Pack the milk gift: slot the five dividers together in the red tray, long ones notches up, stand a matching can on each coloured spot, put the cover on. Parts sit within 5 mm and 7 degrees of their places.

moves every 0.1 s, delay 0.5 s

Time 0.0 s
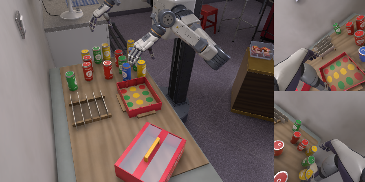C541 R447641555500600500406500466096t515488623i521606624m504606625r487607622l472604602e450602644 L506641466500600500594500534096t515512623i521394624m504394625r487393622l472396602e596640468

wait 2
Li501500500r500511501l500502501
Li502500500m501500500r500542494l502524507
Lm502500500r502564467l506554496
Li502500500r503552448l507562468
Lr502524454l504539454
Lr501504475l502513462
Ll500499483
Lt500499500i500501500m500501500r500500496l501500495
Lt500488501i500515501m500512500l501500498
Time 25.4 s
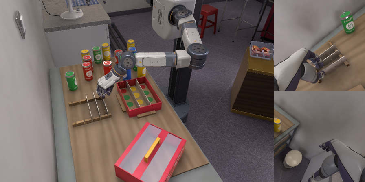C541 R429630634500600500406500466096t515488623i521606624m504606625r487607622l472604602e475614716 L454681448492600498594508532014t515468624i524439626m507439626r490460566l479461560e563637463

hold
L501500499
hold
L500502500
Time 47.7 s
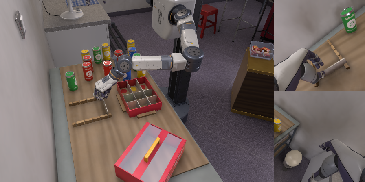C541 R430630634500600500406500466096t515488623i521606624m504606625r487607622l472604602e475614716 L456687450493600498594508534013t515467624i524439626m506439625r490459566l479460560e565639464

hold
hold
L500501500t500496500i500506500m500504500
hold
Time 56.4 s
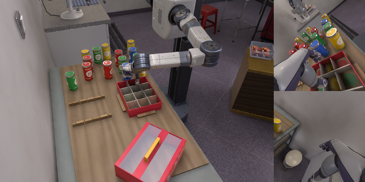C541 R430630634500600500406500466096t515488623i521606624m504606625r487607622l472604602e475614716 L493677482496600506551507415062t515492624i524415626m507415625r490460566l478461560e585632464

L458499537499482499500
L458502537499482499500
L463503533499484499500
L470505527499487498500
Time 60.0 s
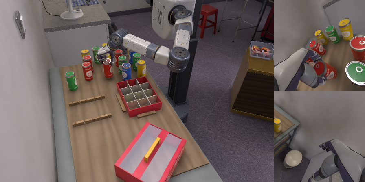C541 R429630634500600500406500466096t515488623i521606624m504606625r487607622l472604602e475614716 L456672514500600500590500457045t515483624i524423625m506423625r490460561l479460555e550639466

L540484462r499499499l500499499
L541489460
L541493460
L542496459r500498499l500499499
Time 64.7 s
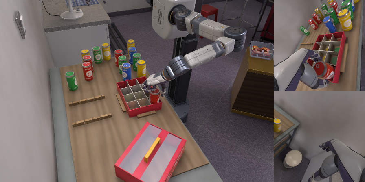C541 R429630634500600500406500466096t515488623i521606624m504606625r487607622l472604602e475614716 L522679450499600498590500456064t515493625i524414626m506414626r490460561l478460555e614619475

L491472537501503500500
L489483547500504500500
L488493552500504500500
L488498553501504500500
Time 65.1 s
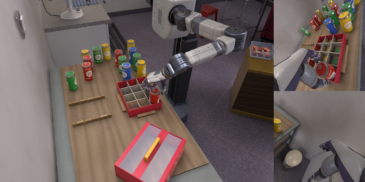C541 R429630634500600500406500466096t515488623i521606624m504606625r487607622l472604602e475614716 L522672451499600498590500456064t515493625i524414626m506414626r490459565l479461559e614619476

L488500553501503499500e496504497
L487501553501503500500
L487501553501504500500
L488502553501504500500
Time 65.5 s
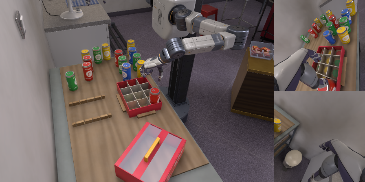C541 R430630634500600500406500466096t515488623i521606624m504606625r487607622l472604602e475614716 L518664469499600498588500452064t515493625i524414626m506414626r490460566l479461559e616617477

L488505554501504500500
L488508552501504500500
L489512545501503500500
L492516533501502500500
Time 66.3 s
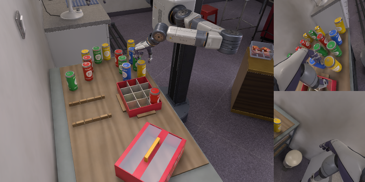C541 R429630634500600500406500466096t515488623i521606624m504606625r487607622l472604602e475614716 L508667512500600499582499443064t515493625i524414626m506414626r490460566l479461559e604621470

L500509499i500499500
L500517499t500495500i500502500m500503500
L500521499t500497500i500503500
L500518499t500494500m500503500
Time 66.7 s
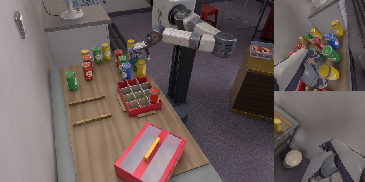C541 R430630634500600500406500466096t515488623i521606624m504606625r487607622l472604602e475614716 L507671517500600500581500442064t515493625i524414626m506414626r490460566l479461559e600623469

L500511500t500501500i500499500m500501500
Lt500501500i500501500
hold
L500500500i500501500
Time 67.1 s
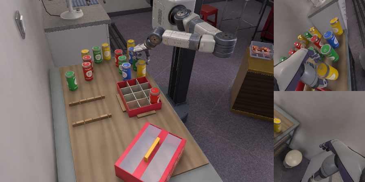C541 R429630634500600500406500466096t515488623i521606624m504606625r487607622l472604602e475614716 L507676517500600500581500442059t515490625i524415626m506416626r490460566l479461559e600623469

hold
Lt500495500i500505500m500505500
L500501500
Lm500505500
Lt500496500i500505500m500506500
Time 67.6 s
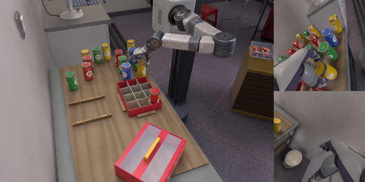C541 R429630634500600500406500466096t515488623i521606624m504606625r487607622l472604602e475614716 L507679517500600500581500442058t515490625i524417626m506417626r490460566l479461559e600623468

Lt500496500i500506500m500506500
Lt500500499i500501500m500501500
Lt500492499i499502499m500503499
Lt501484498i499505499m500506498r500500497l500500498
Lt501479497i499509498m500509497l501500497
Lt501481497r500500497
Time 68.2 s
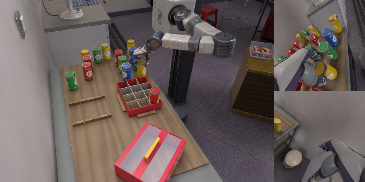C541 R429630634500600500406500466096t515488623i521606624m504606625r487607622l472604602e475614716 L507679517500600500581500442047t515486625i524424626m506424626r490460566l479461559e600623468

L500493500t501480496i499511498m500510497r500500497l501499497
L500480499500499500500r500500497
L499465496i499510499l500500498
L500454492500498500500r500500497l500500498
L500450484500497500500
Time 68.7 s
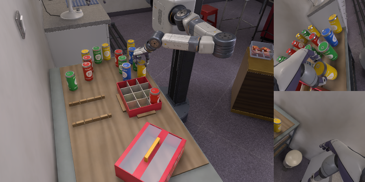C541 R430630634500600500406500466096t515488623i521606624m504606625r487607622l472604602e475614716 L507680517500600500581500442045t515484624i524424625m506424625r490460563l479461557e600623468

L501452474500496500500
L501460464500497500500r500499498l500499498
L501469456500497500500
L501478451500497500500
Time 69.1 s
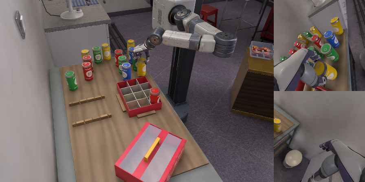C541 R429630634500600500406500466096t515488623i521606624m504606625r487607622l472604602e475614716 L507670516500600500582500443045t515484624i524424625m507424625r490460560l479461554e601622469

L501486449500497500500r499499499l500499499e502501501
L501492447500497500500e500503500
L501496446499497500500
L501499446499497499500r500498499l500499500
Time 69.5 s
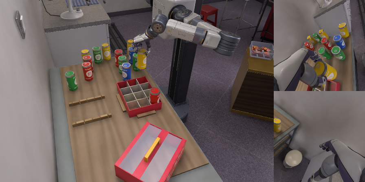C541 R429630634500600500406500466096t515488623i521606624m504606625r487607622l472604602e475614716 L507652504500600500584500446045t515484624i524424626m507424625r490459558l479460552e604621470

L501499445499497499500
L501499446500497500500
L501499446499497500500
L501500451499497500500
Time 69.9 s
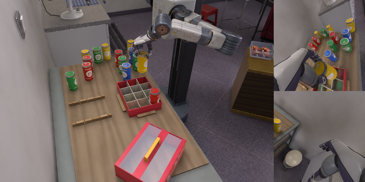C541 R429630634500600500406500466096t515488623i521606624m504606625r487607622l472604602e475614716 L508647482500600501587501450045t515484624i524424626m507424625r490458556l478459551e605622471

L501500460499497500500
L501499474
L500499488
hold
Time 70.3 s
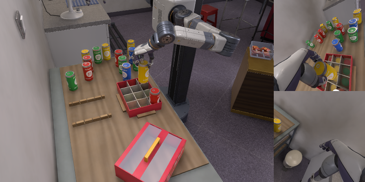C541 R429630634500600500406500466096t515488623i521606624m504606625r487607622l472604602e475614716 L508647460500600501589500454045t515484624i524424626m507424625r490457556l478458551e601623469

hold
hold
hold
L501510500501500500500
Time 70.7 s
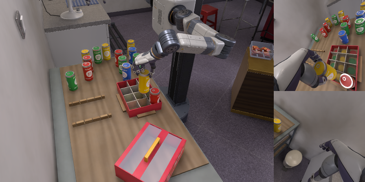C541 R429630634500600500406500466096t515488623i521606624m504606625r487607622l472604602e475614716 L508647445500600500590500457045t515484624i524424626m507424625r490457556l478458551e597624467

L501523500502500500500
L501535500
L501538501
L501533501
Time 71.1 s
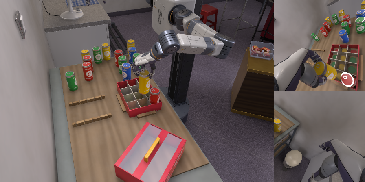C541 R429630634500600500406500466096t515488623i521606624m504606625r487607622l472604602e475614716 L508647445500600500590500457045t515484624i524424626m507424625r490457556l478458551e597624467

L500524500
L500518500
L500516500
L500520500
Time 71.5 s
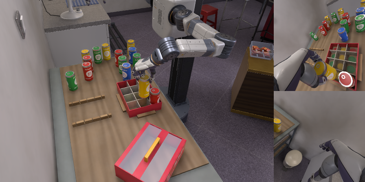C541 R429630634500600500406500466096t515488623i521606624m504606625r487607622l472604602e475614716 L508658445500600502590501457045t515484624i524424626m507424625r490457556l478458551e600623468

L500523500
L501522501
L500516501
L500509500
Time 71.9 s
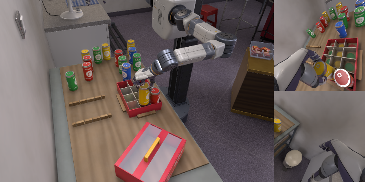C541 R429630634500600500406500466096t515488623i521606624m504606625r487607622l472604602e475614716 L509668445500600502590501457045t515484624i524424626m507424625r490457556l478458551e601623469

L500503500
hold
hold
Lt500490499i500505499m500505499
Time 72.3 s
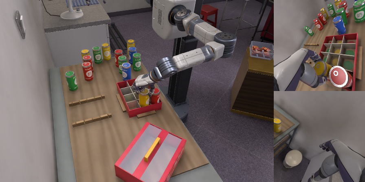C541 R429630634500600500406500466096t515488623i521606624m504606625r487607622l472604602e475614716 L509677445500600502590501457045t515484624i524424626m507424625r490457556l478458551e601623469

Lt499500500i500501500m500501500
Lt500502500i500498500m500498500
Lt500504500i500496500m500496500
Lt500508500i500490500m500490500r500501502l500501501
Lr500504504l501502505
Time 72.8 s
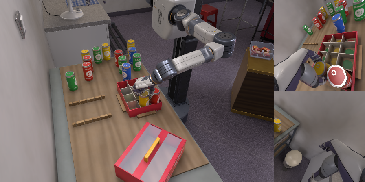C541 R429630634500600500406500466096t515488623i521606624m504606625r487607622l472604602e475614716 L509679445500600502590501457045t515484624i524424626m507424625r490457556l478458551e600623469

Lt500504500i500495500m500495500r500501505l500501503
Lr500501503l501502505
Lr500499504l501501504
hold
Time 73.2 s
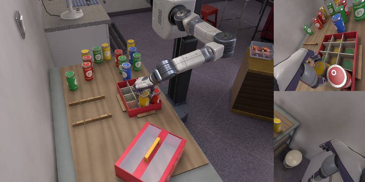C541 R429630634500600500406500466096t515488623i521606624m504606625r487607622l472604602e475614716 L509678445500600502590501457054t515489624i524419626m507419626r490457556l478458551e600623469

L500493500r500499503
L500479500r500500502l500500502
L493469505
L481469515r500501501
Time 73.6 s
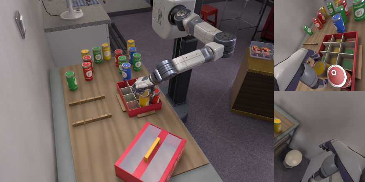C541 R429630634500600500406500466096t515488623i521606624m504606625r487607622l472604602e475614716 L509678445500600502590501457064t515493624i524414626m507414626r490459561l478461557e600623469

L469477525r500501501
L460486531
L456494534
L455497535r500500501e467511490
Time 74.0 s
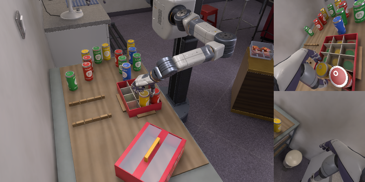C541 R430630634500600500406500466096t515488623i521606624m504606625r487607622l472604602e475614716 L508671446500600502590501457064t515493624i524414626m507414626r490459565l479461559e600623469

L456498536e466508492
L456498536
L456499535499500500500
L455500535
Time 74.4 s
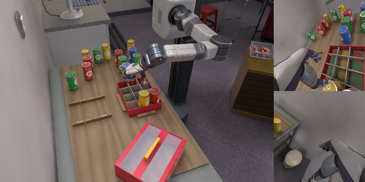C541 R429630634500600500406500466096t515488623i521606624m504606625r487607622l472604602e475614716 L493665458500600502590500457064t515493624i524414626m507414626r490460565l479461560e591627465

L455500535
L456501535
L456501535
L456502535e453502508
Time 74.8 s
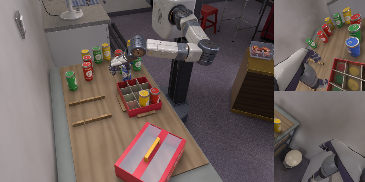C541 R430630634500600500406500466096t515488623i521606624m504606625r487607622l472604602e475614716 L475664472500600501590500457064t515493624i524414626m507414626r490460566l479461560e575631463

L456503535
L456503535
L456505535
L457507535
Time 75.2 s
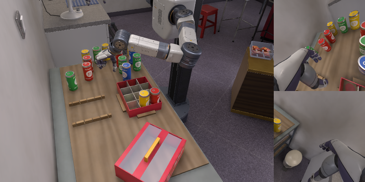C541 R430630634500600500406500466096t515488623i521606624m504606625r487607622l472604602e475614716 L457664487501600501590500457064t515493624i524414626m507414626r490460566l479461560e556634464

L462512531499500501500
L471516523
L482514514
hold
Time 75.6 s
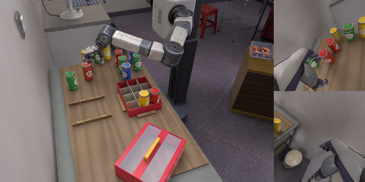C541 R430630634500600500406500466096t515488623i521606624m504606625r487607622l472604602e475614716 L438665501501600501590500457064t515493624i524414626m507414626r490460566l479461560e536635470

L499501501
hold
hold
L500508499t500497500i500503500m500503500
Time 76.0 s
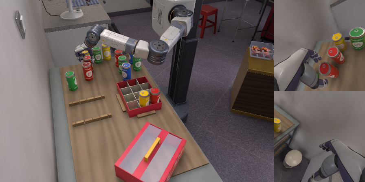C541 R429630634500600500406500466096t515488623i521606624m504606625r487607622l472604602e475614716 L426671511500600500590500457064t515493624i524414626m507414626r490460566l479461560e524637477

L500516499t500495500i499502500m500503499r500500499l500500499e502503499
L500521499t500497500i500502500m500502500r499500500l501500500
L500518499t500493500i500503500m500504500r500500499l500500499
L500512499t500501500i500501500m499500500r500500501l501500500
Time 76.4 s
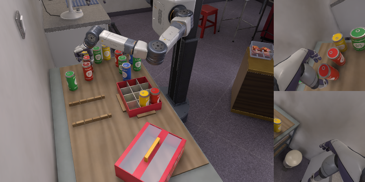C541 R430630634500600500406500466096t515488623i521606624m504606625r487607622l472604602e475614716 L425671512500600500590500457064t515493624i524414626m507414626r490460566l479461560e524638477

L500505500
Lt500503500m500498500
hold
hold
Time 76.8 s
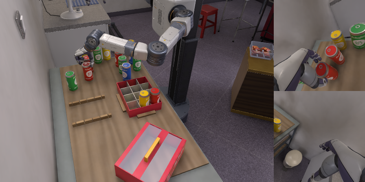C541 R430630634500600500406500466096t515488623i521606624m504606625r487607622l472604602e475614716 L425678511500600500590500457057t515488624i524416626m507417625r490460566l479461559e524640477

Lt500495500i500505500m500505500
L500501499
Lt500495500m500505500
Lt500496500i500505500m500505500
Lt500501500i500506500m500505500
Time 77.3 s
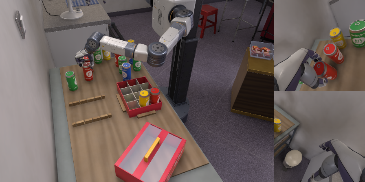C541 R430630634500600500406500466096t515488623i521606624m504606625r487607622l472604602e475614716 L425679511500600500590500457058t515489625i524417626m506417625r490460567l479461559e524640477

Lt500498500i500502500m500501500r500500499
Lt500490499i500503499m500503499r500500498l500500499
Lt501481497i499505499m500505498r500500497l500500497
Lt501480496i499508498m500508497r500500497
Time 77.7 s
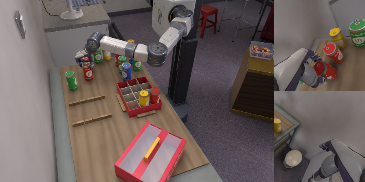C541 R430630634500600500406500466096t515488623i521606624m504606625r487607622l472604602e475614716 L425679511500600500590500457048t515485625i524422626m506422625r490460567l479461559e525641477

L500498500t501480496i499511498m500510497r500500497
L500486500r500500497l501500498
L501471499r500500497l501499498
L506456495r500500497l500499498
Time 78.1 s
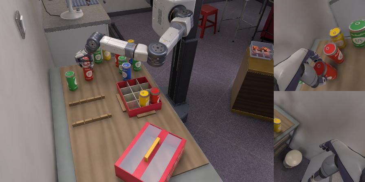C541 R430630634500600500406500466096t515488623i521606624m504606625r487607622l472604602e475614716 L425680511500600500590500457046t515484624i524423625m506423625r490460565l479461558e525641477

L512450489t502481497r500500497l500500498
L520451480l500500498
L526459474r500499497l500499498e521483487
L532469468e528487485
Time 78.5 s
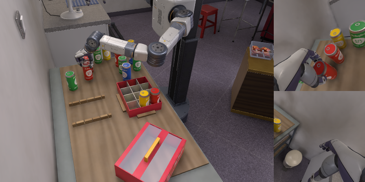C541 R429630634500600500406500466096t515488623i521606624m504606625r487607622l472604602e475614716 L425674511500600500590500457045t515483624i524423625m506423625r490460561l479460555e524639476

L535475465e532490485
L538482462m500510498r499499499l500499499e537494485
L539487461e537497487
L539492460e537499489
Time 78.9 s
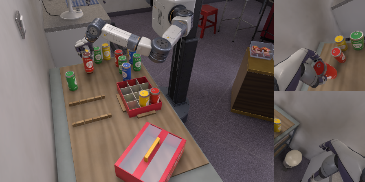C541 R429630634500600500406500466096t515488623i521606624m504606625r487607622l472604602e475614716 L433656504500600500590500457045t515483624i524423625m506423625r490460558l479460553e530631472

L539494461r500498499e538499491
L539497460e537499493
L539498461e536499495
L539499461e535496496
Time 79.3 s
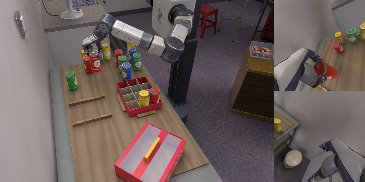C541 R429630634500600500406500466096t515488623i521606624m504606625r487607622l472604602e475614716 L448648488499600500590500457045t515483625i524424625m506423625r490459557l478458551e545629466

L539499461
L539499460
L540499460
L540499460
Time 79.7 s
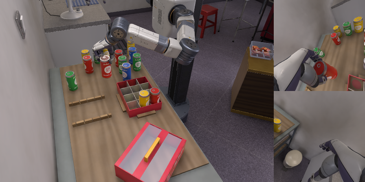C541 R429630634500600500406500466096t515488623i521606624m504606625r487607622l472604602e475614716 L464647472499600500590500457045t515483625i524424625m506424625r490457556l478458551e560628463

L538499462
L533499467
L525499475
L514499486
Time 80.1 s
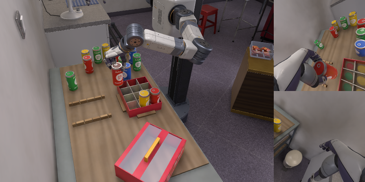C541 R429630634500600500406500466096t515488623i521606624m504606625r487607622l472604602e475614716 L480647455500600500590500457045t515483625i524424625m506424625r490457556l478458551e574627463

hold
hold
L500499501
hold
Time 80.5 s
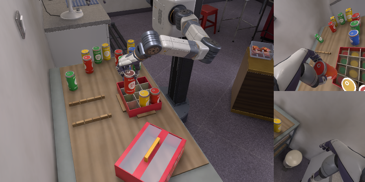C541 R430630634500600500406500466096t515488623i521606624m504606625r487607622l472604602e475614716 L494647442499600500590501457045t515484625i524424625m506424625r490457556l478458551e581627463

L500506500t503480496
L500517499500500499500
L500529499
L500538500
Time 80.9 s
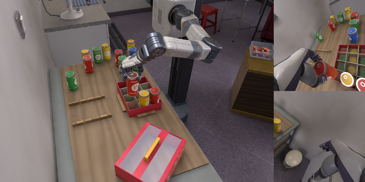C541 R429630634500600500406500466096t515488623i521606624m504606625r487607622l472604602e475614716 L495647441500600500590500457045t515484625i524424625m506424625r490457556l478458551e582627464

L500537500
L501529500
L501520500
L500516501
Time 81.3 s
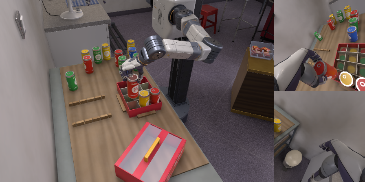C541 R429630634500600500406500466096t515488623i521606624m504606625r487607622l472604602e475614716 L495653440501600500590499457045t516484625i524424625m506424625r490457556l478458551e583627464

L500518501
L500522500
L500524500t500480496
L500520500
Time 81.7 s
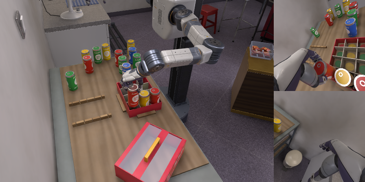C541 R429630634500600500406500466096t515488623i521606624m504606625r487607622l472604602e475614716 L495666440501600500590499457045t517484625i524424625m506424625r490457556l478458551e586628464

L500513501
hold
hold
L500500500
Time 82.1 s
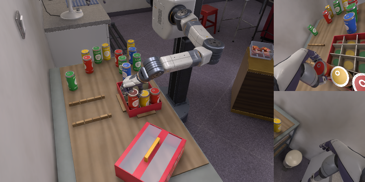C541 R429630634500600500406500466096t515488623i521606624m504606625r487607622l472604602e475614716 L495675440501600500590499457045t516484625i524424625m506424625r490457556l478458551e586629464

hold
L500501500t501485497i499508499m500507498
Lt500495500i499503500m500502500
Lt500501500i500499500m500499500
